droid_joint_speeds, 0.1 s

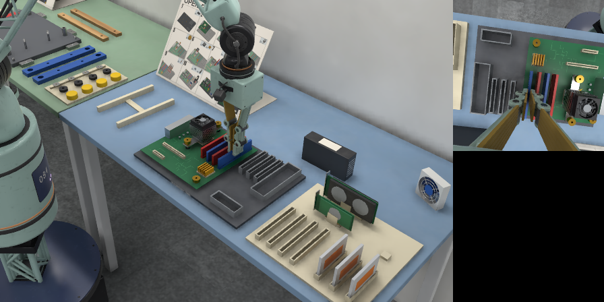R joints 3 34 114 0 32 -49, 719 -36 848, 0 0 -100, -71 70 0, 6. Torso joints 20. Base. Camera 700 -1223 1744, 0 79 -61, 100 1 1

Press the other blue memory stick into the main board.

[0.00, 0.01, -0.02, 0.00, 0.01, 0.00, 0.88, 0.000, 0.000, 0.000, 0.00]
